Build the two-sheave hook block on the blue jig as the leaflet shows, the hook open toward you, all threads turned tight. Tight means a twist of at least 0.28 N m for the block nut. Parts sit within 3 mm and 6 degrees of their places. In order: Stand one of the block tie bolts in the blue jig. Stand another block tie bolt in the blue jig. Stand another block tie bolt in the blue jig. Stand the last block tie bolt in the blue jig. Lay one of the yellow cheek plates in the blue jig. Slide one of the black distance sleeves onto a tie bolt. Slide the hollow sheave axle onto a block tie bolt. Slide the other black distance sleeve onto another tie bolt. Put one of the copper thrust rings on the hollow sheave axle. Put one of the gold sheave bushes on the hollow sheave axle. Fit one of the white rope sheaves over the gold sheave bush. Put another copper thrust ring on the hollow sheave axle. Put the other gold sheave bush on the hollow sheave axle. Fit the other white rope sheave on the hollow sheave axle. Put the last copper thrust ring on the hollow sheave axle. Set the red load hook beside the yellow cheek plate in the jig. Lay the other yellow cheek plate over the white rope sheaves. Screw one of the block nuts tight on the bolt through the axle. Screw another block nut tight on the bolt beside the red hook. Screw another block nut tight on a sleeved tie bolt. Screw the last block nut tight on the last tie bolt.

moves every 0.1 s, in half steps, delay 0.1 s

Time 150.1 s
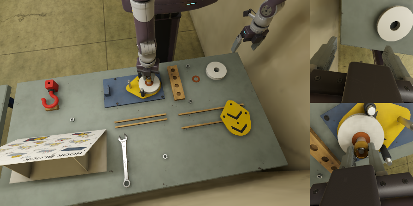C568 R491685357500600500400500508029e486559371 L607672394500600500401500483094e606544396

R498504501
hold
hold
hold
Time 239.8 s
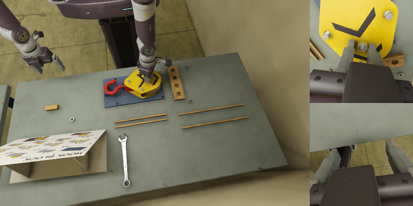C568 R375672360500600500401500484094e381547373 L491684358500600499511501599029e491557368

L502500504501384502500
L499500503499384503500
L500500504499384503500
L500498504499384503500
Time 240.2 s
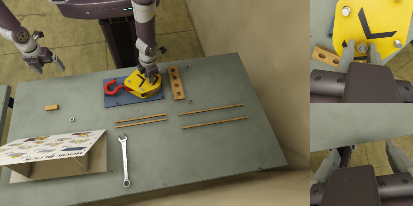C568 R376672359500600500401500484094e381547373 L491684358500600499432500573029e491557368

L502498504501384502500
L501500502501386502500
L500500504501390502500
L501498502499394503500
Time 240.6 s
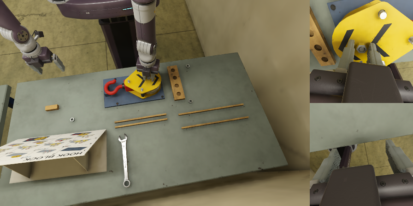C568 R376672359500600500401500484094e381547373 L491684358500600500400500495029e491557367

L502500504499392503500
L500500504501388502500
L499498503501386502500
L500498500499384503500
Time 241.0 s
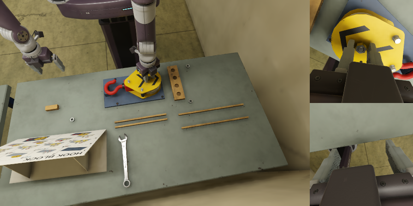C568 R376672359500600500401500484094e381547373 L491684358500600500435500424029e491557367

L500498500499384503500
L501498502499384503500
L501498502501384502500
L501498502501382502500
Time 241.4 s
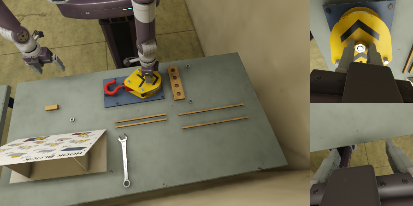C568 R376672359500600500401500484094e381547373 L491684358500600500504500400029e491557368

L501500502501384502500
L501500502500388500500
L501498502500424500500
L501498502498468501500
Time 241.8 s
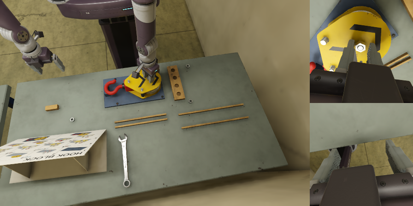C568 R376672359500600500401500484094e381547373 L491684358500600500578500438029e491557367

hold
hold
L501498502500508500471
L501498502500522500500
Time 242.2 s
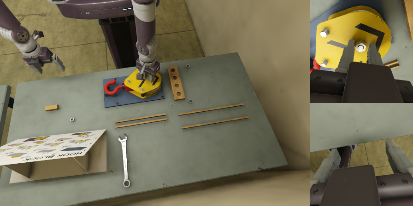C568 R376672359500600500401500484094e381547373 L491684358500600499586500450029e492557368

L501500502499558498500
L503500501499594498500
L504500503499614498500
L504500500499620498500
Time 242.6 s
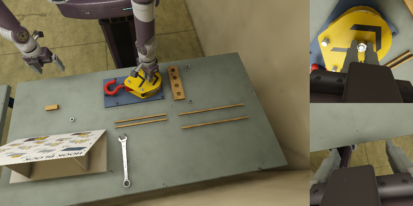C568 R375672359500600500401500484094e381547373 L491684358500600499561500421018e491557368

L504500500499618498500
L504500500498618496500
L504500500498618496500
L504500500496620497500
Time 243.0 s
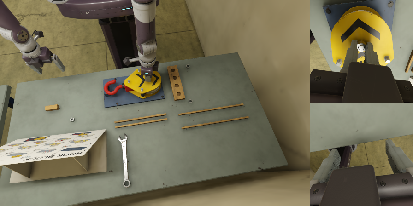C568 R375672360500600500401500484094e381547373 L490684358499600500468500405018e491557368

L506500499497618499500
L505500497497618499500
L505500497497618499500
L505500497497618499500
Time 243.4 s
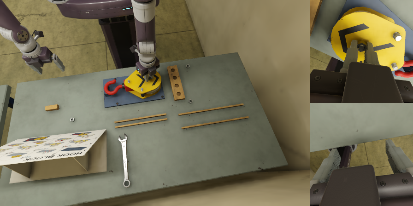C568 R375672360500600500401500484094e381547373 L491684359500600500407500462018e491558368

L504500496499620498500
L504500496499618498500
L504500496499616498500
L502500495498618496500
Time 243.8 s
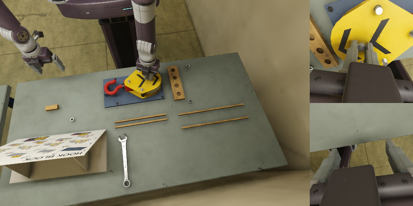C568 R375672359500600500401500484094e381547373 L491684359499600499411499546018e492557367

L502500495500620496500
L502500495498618496500
L502500495499618498500
L500500496498618496500
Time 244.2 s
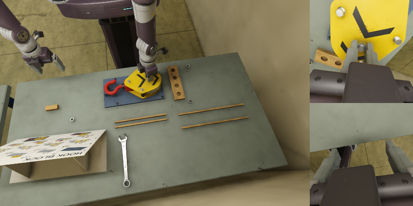C568 R376672359500600500401500484094e381547373 L491684359499600500477500597018e492557367

L501498497498618496500
L501498497497618499500
L501498497499618498500
L501498497498610496500
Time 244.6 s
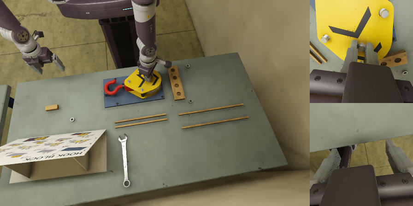C568 R376672359500600500401500484094e381547373 L491684358499600500560500580018e492557367

L502498499497568499500
L502498499497524499500
hold
hold
